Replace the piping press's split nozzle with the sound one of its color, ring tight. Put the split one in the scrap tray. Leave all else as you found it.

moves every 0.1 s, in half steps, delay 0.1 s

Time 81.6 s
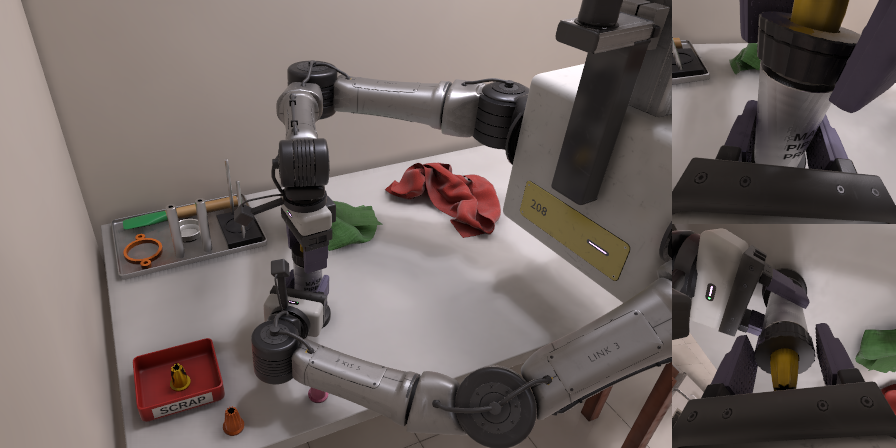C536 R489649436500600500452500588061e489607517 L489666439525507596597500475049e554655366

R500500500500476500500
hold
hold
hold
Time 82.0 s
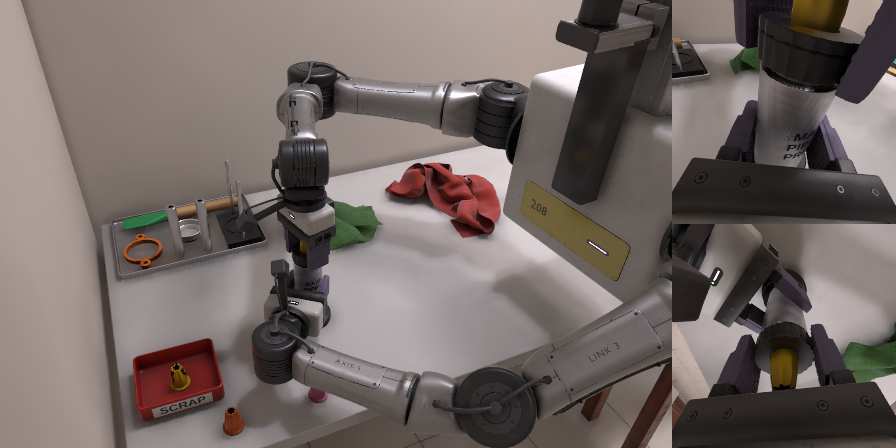C536 R488649436500600500439500579053e489607517 L489666439525507596597500475049e554655366

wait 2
R500500500500524500500
R500500500500550500500
R500500500500578500500e499496502
R500500500500598500500
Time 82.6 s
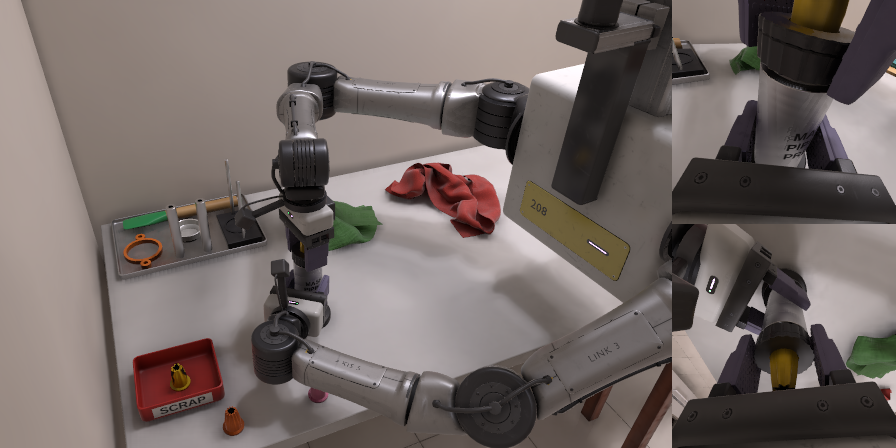C536 R488649436500600500453500588053e489608517 L489666439525507596597500474049e554655366

R500500500500608500500
R501500498500610500500e498498499
R501500498500610500500
R501500498500610500500
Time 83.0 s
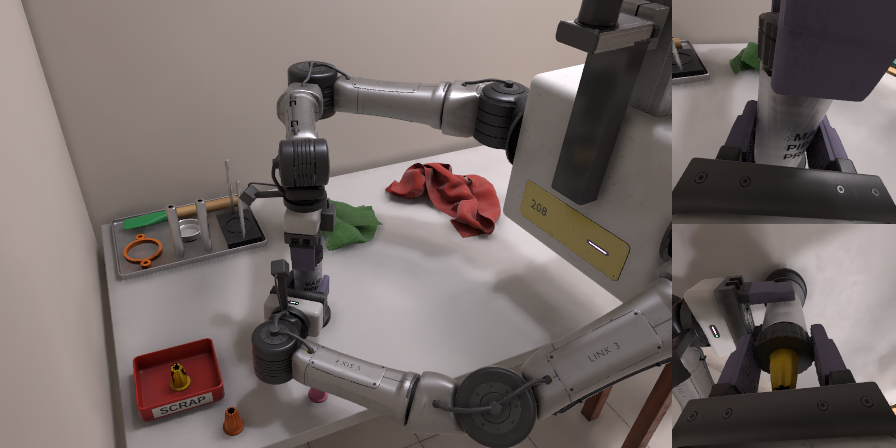C536 R488649436500600500524500597053e489607517 L489666439525507596597500474049e554655366

R501500498500610500500e498498499
R501502498500610500500
R501502498498610499500
R500502500498610499500e499496502
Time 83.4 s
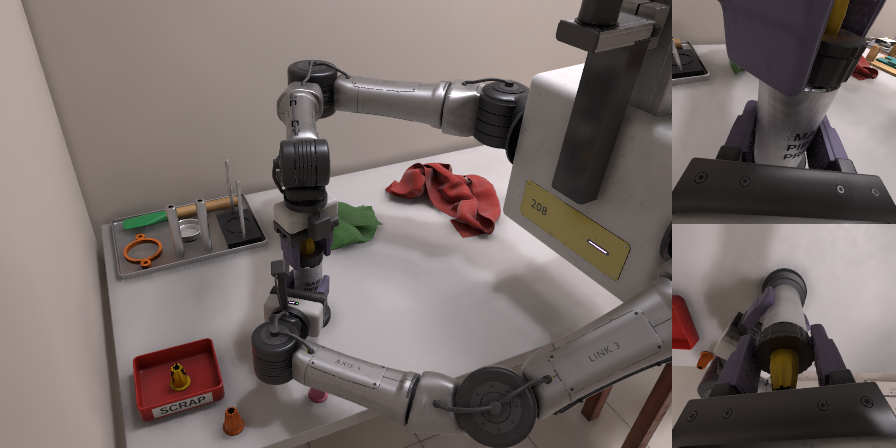C536 R489649436500600500586500551053e489607517 L489665439525507596597500474049e554655366

R501502498500610500500
R501500498500610500500
R499502497500610500500
R498502499498610499500e500496500 Le500502500
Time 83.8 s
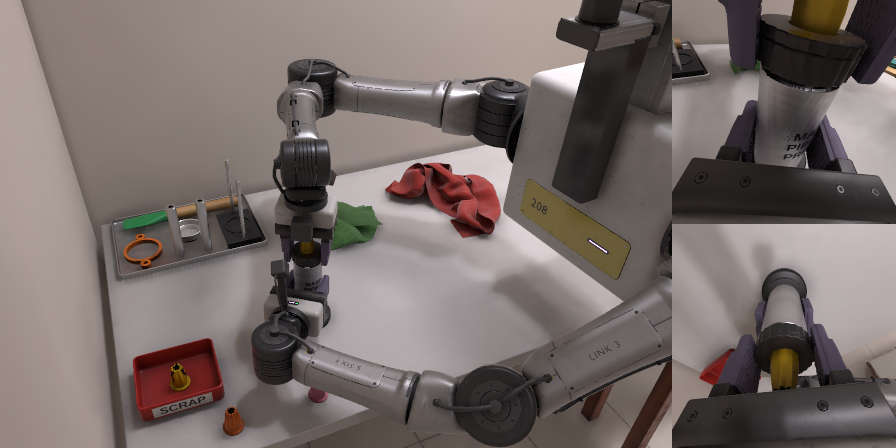C536 R489650436500600500597500475053e489606517 L489665439525507596597500475049e554655366

R498502499498610499500
R501502498498610499500
R499502497500610500500
R499502497498608499500
